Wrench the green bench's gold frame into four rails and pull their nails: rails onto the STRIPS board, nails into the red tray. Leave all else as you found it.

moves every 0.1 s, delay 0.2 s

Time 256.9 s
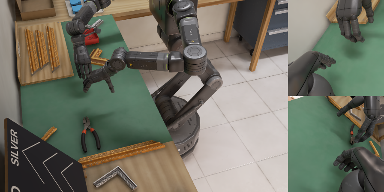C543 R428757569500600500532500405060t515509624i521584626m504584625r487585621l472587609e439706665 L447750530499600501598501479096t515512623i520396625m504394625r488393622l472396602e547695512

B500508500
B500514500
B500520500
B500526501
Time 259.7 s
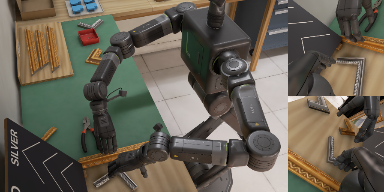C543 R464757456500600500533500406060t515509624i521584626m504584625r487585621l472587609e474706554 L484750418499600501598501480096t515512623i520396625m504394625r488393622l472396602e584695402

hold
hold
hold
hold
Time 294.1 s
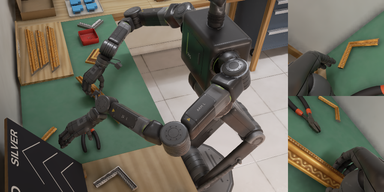C543 R439766545500600500422500438040t514519624i521574625m504574625r487573622l472570609e486719634 L428762465482598494594519530096t515512623i520396625m504394625r488393622l472396602e524715427

R483453532503508522500
R479454538503510526500
R478454538503511529500
R481458532503510529500e514490517
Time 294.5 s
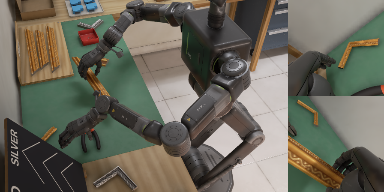C543 R432747555476597504419482445040t514519624i521573625m504574625r487573622l472570609e488712640 L428761465482598494594519530096t515512623i520396625m504394625r488393622l472396602e524715427

R486464519503504529500e512493513
R491472506503497529500e512497512
R495479498503490529500
R497483494503486528500
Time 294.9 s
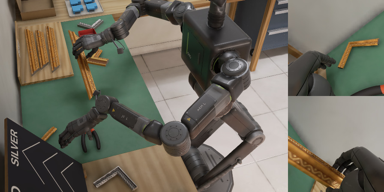C543 R423730567439578512428451451040t514519624i521573625m504574625r487573622l472570609e494708648 L428761465482598494594519530096t515512623i520396625m504394625r488393622l472396602e524715427

R499484489503484528500
R500485485503484528500
R501487483503484529500
R501487482503484529500
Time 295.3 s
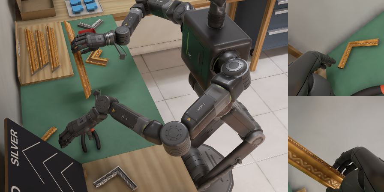C543 R421722563412547499463431438040t514519624i521573625m504574625r487573622l472570609e500709652 L428761465482598494594519530096t515512623i520396625m504394625r488393622l472396602e524715427

R500487483503484528500
R500488484503485526500e495509493
R501492489503490517500e494502495
R502494494501495508500e496499497
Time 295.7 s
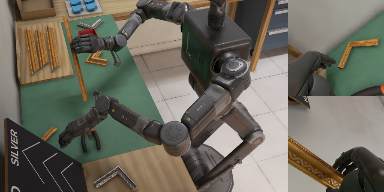C543 R419716556403510479507428431040t514519624i521573625m504574625r487573622l472570609e502715651 L428762465482598494594519530096t515512623i520396625m504394625r488393622l472396602e524715427

hold
hold
hold
hold
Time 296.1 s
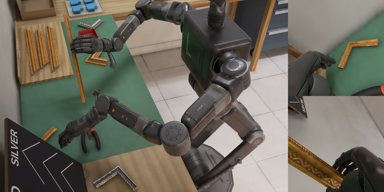C543 R420714553404500472520431431040t514519624i521573625m504574625r487573622l472570609e500715650 L428761465482598494594519530096t515512623i520396625m504394625r488393622l472396602e524715427

hold
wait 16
R501502497 L498509502500502501500
R501506495500499501500t502539486 L496520504500504501500
R501508493 L498523504500503500500
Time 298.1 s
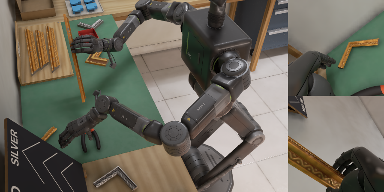C543 R420714553404500473520431431040t514519624i521573625m504574625r487573622l472570609e500715650 L428762465482598494594519529096t515512623i520396625m504394625r488393622l472396602e524715427

R502507493500499501500 L502518502
R502507493500499501500 L508509502
R502507494500498501500 L513502502
R502507494 L514498503
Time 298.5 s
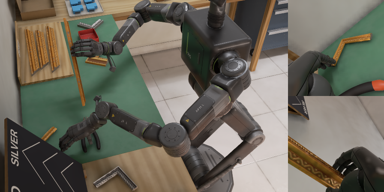C543 R419718551404499471522431431040t514519624i521573625m504574625r487573622l472570609e499718648 L427771467482598495595519526096t515512623i520396625m504394625r488393622l472396602e524719429

R502507494500499501500 L513499503
R501507494500499502500 L510499502
R501507494 L507498501
R501507494500499501500 L503491500e499493497
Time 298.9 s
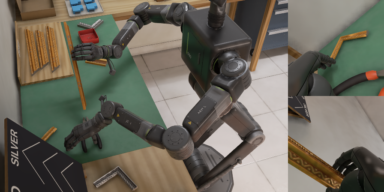C543 R420721548405497469524431431040t514519624i521573625m504574625r487573622l472570609e498720646 L432771468481598495595519526096t515511623i520396625m504394625r488393622l472396602e527720428

R502507494499498501500 L501484500
R502507494 L504483504500499499500
R501507494500499501500 L511488509501498498500
R501508494500499501500 L518495515501496497500
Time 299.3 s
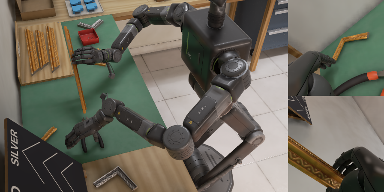C543 R420725546406495467527431432040t514519624i521573625m504574625r487573622l472570609e497722644 L433767468481598495594519527096t515512623i520396625m504394625r488393622l472396602e527718426

R501507494500499501500 L521501516501495496500
L515502512
R501500498 L506500504
hold
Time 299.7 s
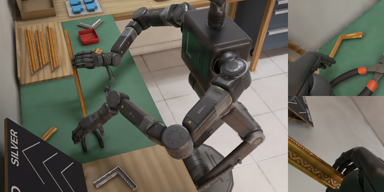C543 R420729543406494466528432433040t514519624i521573625m504574625r487573622l472570609e496725642 L440766475486599495594515532096t515512623i520396625m504394625r488393622l472396602e526719427

Rt503539486
hold
hold
R502498500
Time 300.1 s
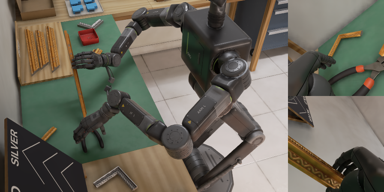C543 R420729543406494466528432433040t514519624i521573625m504574625r487573622l472570609e496725641 L441766475487599495594514532096t515512623i520396625m504394625r488393622l472396602e526719428

hold
hold
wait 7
R501504500501501499500 L503502494502500496500
R500509501502501499500 L504506488503500493500
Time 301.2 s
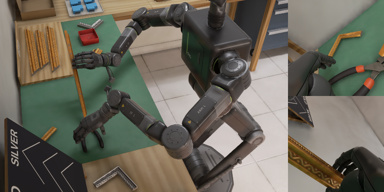C543 R420729543406495466528432433040t514519624i521573625m504574625r487573622l472570609e496725642 L441766475487599495594514532096t515512623i520396625m504394625r488393622l472396602e526719427

R500510500502501499500 L504507485504500492500
R501508499 L504507487503500492500
R503506496 L503507491502500494500e500496498
R504504494 L502509496
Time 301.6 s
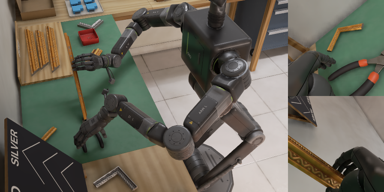C543 R419732544406497467526433431040t514519624i521573625m504574625r487573622l472570609e497726641 L442768471496600499595504532096t515512623i520396625m504394625r488393622l472396602e527718426

R504502493 L502510499
R504501493 L502510500
R504500492
R503500492
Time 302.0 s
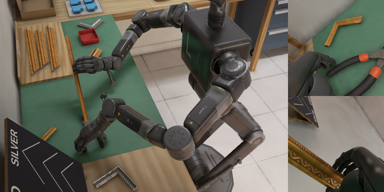C543 R420735542406497467526433431040t514519624i521573625m504574625r487573622l472570609e496728640 L443773469500600500595500532096t515512623i520396625m504394625r488393622l472396602e527718426

hold
R502499498
hold
hold
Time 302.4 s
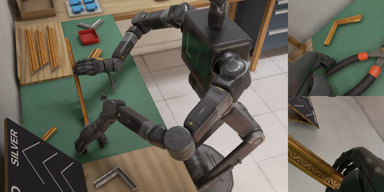C543 R421735539406497467526433431040t515519624i521573625m504574625r487573622l472570609e496729638 L443773469500600500595500532096t515512623i520396625m504394625r488393622l472396602e527719426

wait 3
Lt500491502i501504501m500504500r500504500l500503502
Li501509501m500509500r500509500l500507504
Lt500492501i500510500m500512500r500511500l500509505
Lt499500500i500507499m500511500r500510500l500504502
Lt500487502i500500501m500501500r500501500
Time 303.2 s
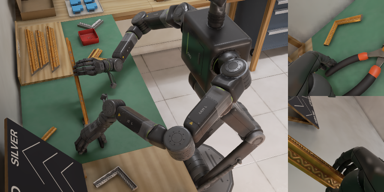C543 R421735539406497467526433431040t515519624i521573625m504574625r487573622l472570609e496729638 L443773469500600500595500532091t515506624i521402627m504398625r488398622l472399604e527719426

Lt501464500i499510503m500503501
Lt504442488i499527499m500513499r500501500l500502501
Lt505448486i499531498m500517499r500504500
L500500499i499533498m500518498
